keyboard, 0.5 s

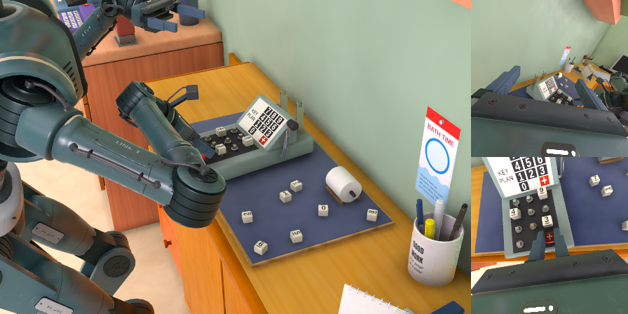R -93 683 1085, 59 75 30, 46 -1 -89, 18. L -136 485 1343, 87 7 -48, -47 -7 -88, 110. Base. Camera 1524, -2 55 84, 100 4 0

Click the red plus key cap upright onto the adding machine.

R> r2 z15
